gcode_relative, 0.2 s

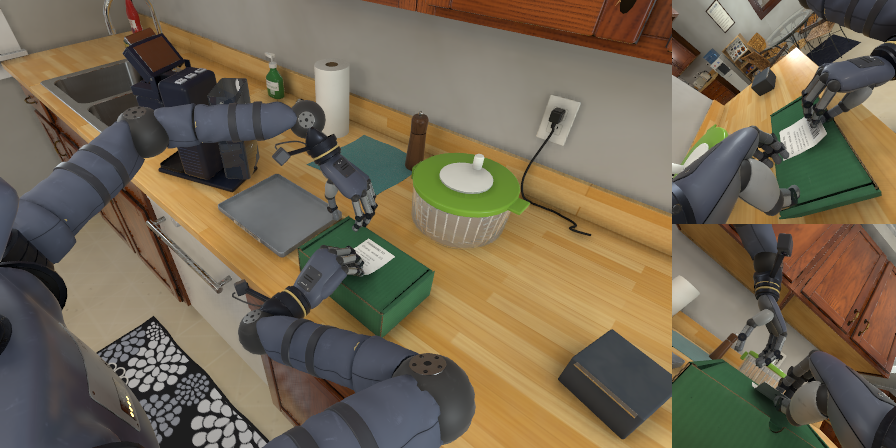R 550 29 101, 84 4 -53, 53 5 85, 0, tips 14 39 124, 20 52 125, 4 51 124, -13 53 121, -27 49 110. L 619 107 126, 0 0 -100, -21 98 0, 40, tips 15 -20 124, 21 -75 125, 4 -75 125, -13 -75 122, -27 -77 109. Base. Camera 175 -376 685, 49 57 -66, 75 -66 -1

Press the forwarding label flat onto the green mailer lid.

T1 G91 G1 X-0.5 Y0.0 Z-0.9 A0.0 B0.0 C0.0 S0.3
T2 G91 G1 X0.2 Y0.0 Z-0.8 A0.1 B0.0 C-0.2 S39.7
